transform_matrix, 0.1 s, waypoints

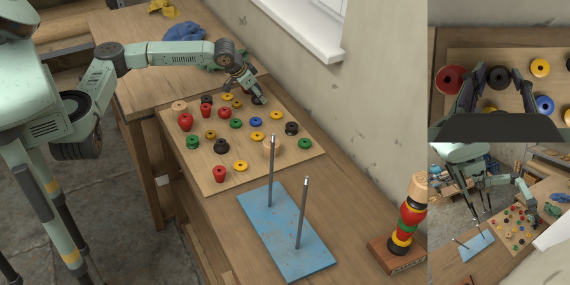R 871 146 48, 52 -4 -85, -8 -100 0, 52. Base. Camera 217 -881 953, 30 67 -68, 89 -46 -6
matrix: 0.851 -0.085 0.518 0.871 -0.072 -0.996 -0.045 0.146 0.520 0.001 -0.854 0.048; gripper: 0.052
base: 0.000 0.000 0.000

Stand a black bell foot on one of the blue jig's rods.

matrix: 0.853 -0.085 0.514 0.862 -0.074 -0.996 -0.041 0.129 0.516 -0.003 -0.857 0.086; gripper: 0.043
base: -0.001 0.000 0.000
